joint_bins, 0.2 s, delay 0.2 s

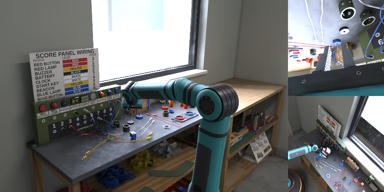R joints 0 -10 112 -35 49 58, 665 -96 987, 50 -43 -75, 66 75 1, 25. Camera -524 739 1508, 76 -58 -28, -61 -80 1

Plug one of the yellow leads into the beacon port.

125 128 133 119 145 159 57
